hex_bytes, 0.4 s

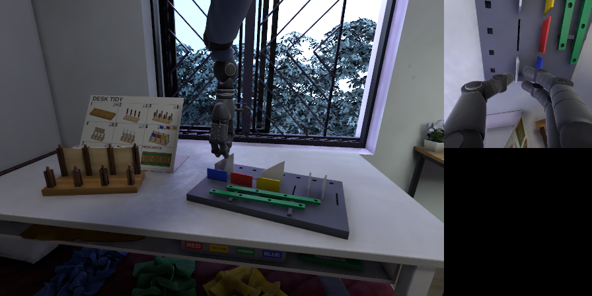R 10 258 762, 0 100 -3, -40 -3 -92, 15, tips 0 -20 176, 15 18 178, -15 18 178. Base. Camera 367, 0 31 95, 100 -1 0

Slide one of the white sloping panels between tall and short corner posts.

8067EBA00800800800E54800800800800800800800800800800800800
